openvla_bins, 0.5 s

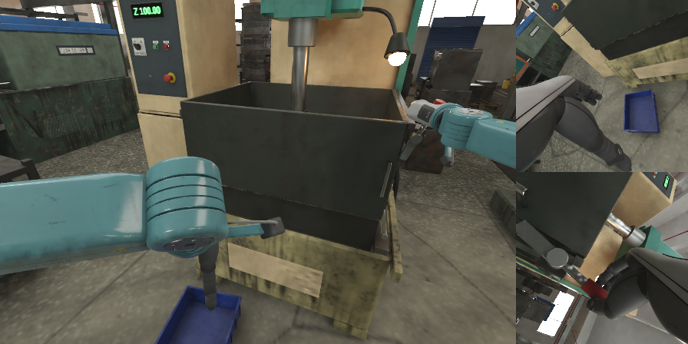R 479 -165 684, 73 -22 64, -66 -48 58, 15, tips 16 29 124, 21 59 125, 4 59 124. L -88 157 399, 0 89 45, 38 42 -83, 96, tips 15 12 123, 21 -106 124, 4 -106 125. Head -22 27. Camera 1305, 0 -89 -45

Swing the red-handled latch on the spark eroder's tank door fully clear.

111 124 133 108 150 85 1 128 128 128 128 128 128 128 128 128 128 128 128 128 128 128 255 128 128 128 128 128 128 128 128 128 128 128
